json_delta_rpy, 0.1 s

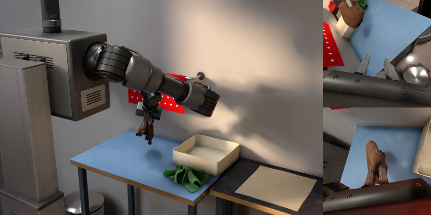R 492 -75 982, 40 40 -82, 46 -87 -20, 10. L 550 250 990, -3 -67 -74, -47 66 -58, 40. Base. Camera -900 -1088 1640, 79 53 -32, 55 -83 -1

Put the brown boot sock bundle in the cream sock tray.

{"right": {"position": {"x": 8.8, "y": -18.5, "z": 3.9}, "rotation": {"roll": -0.6, "pitch": 0.2, "yaw": 0.5}, "grip": 0.05}, "left": {"position": {"x": 5.9, "y": -0.2, "z": 1.6}, "rotation": {"roll": -1.2, "pitch": -4.8, "yaw": -3.7}}}
